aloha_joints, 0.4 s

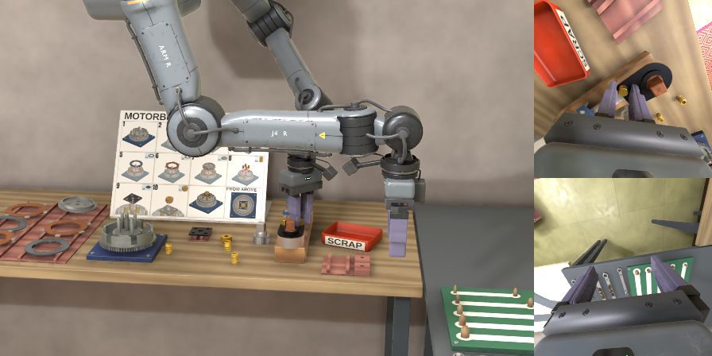R joints 12 0 0 83 0 -96 0, 505 -243 217, 0 0 -100, 0 100 0, 94. L joints 35 42 -88 91 -49 -38 -103, 300 215 86, 0 0 -100, -73 -69 0, 24. Torso joints 752. Base. Camera 425 -1711 775, -10 95 -29, 99 11 0
[0.617, 0.728, -1.541, 1.584, -0.855, -0.661, -1.799, 0.26, 0.214, -0.001, -0.008, 1.457, 0.005, -1.672, 0.003, 1.00, 0.752, 0.000, 0.000, 0.000]

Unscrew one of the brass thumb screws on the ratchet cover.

[0.793, 0.702, -1.798, 1.597, -0.790, -0.584, -2.621, 0.26, 0.214, -0.001, -0.007, 1.457, 0.005, -1.672, 0.003, 1.00, 0.752, 0.000, 0.000, 0.000]
